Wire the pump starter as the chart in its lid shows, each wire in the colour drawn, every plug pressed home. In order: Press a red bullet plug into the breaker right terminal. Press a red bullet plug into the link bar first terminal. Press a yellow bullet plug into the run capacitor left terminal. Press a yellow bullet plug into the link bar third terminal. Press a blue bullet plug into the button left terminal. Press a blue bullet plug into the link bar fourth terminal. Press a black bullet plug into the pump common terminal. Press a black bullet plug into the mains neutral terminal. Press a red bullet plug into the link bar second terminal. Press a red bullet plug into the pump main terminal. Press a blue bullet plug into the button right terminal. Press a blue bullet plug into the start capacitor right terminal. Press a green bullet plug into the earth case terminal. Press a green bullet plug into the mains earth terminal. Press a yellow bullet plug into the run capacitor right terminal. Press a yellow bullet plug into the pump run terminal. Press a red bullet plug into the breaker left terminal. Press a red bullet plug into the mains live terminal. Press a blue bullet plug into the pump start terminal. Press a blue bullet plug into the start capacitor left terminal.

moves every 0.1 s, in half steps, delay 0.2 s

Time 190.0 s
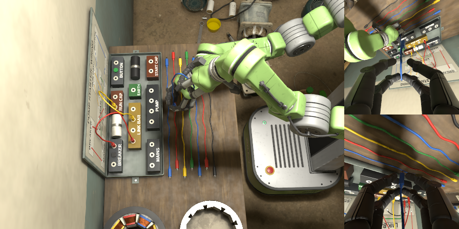C570 R496798365457587474552500415017t518484647i518516647m482506644r482493645e595757406 L507726356456587524452500412022t518519647i518481647m482492644r482508644e587727329

hold
hold
hold
hold
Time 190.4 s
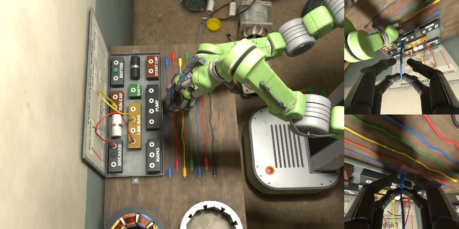C570 R496798365457587474552500415017t518484647i518516647m482506644r482493645e595757406 L507726356456587524452500412022t518519647i518481647m482492644r482508644e587727329

hold
hold
hold
hold
